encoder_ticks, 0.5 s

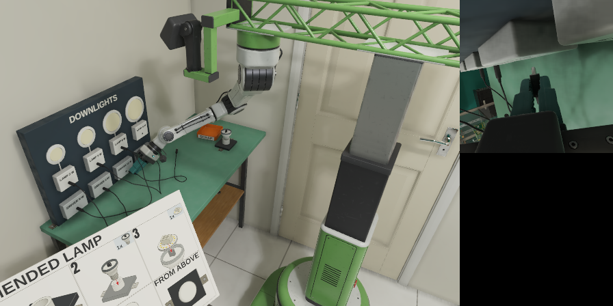R joints 51 53 -114 94 75 -23 43, 835 169 56, 29 75 -60, 6 -64 -77, 11. Torso joints 593. Base. Camera -165 960 961, 44 -71 -55, -84 -54 2
2631,2648,745,3114,2898,1791,2532,11,593,0,0,2048

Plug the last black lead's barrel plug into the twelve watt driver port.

2594,2658,761,3075,2948,1801,2500,0,592,0,0,2048
